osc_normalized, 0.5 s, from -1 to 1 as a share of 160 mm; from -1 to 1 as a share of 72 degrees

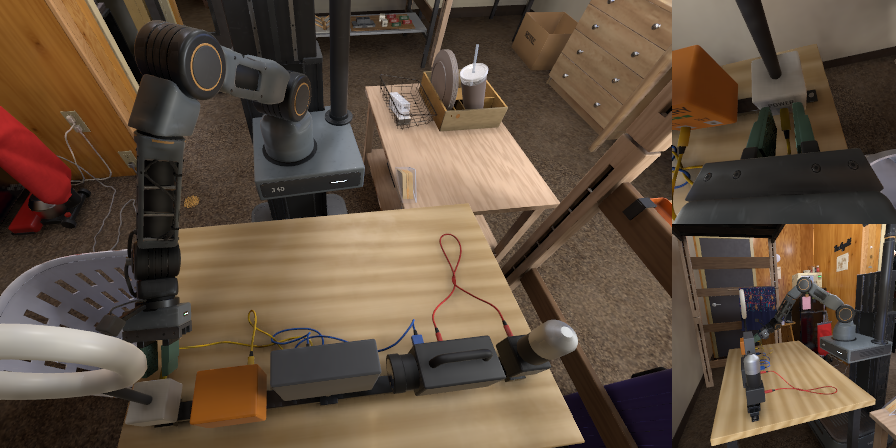R 608 -280 79, 85 -7 -52, -8 -100 -1, 23. Base. Camera 785 2 667, -59 11 -80, 18 98 0

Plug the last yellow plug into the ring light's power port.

[-0.114, -0.005, 0.148, 0.000, 0.000, 0.000, 0.50, -0.001, 0.000, -0.001]
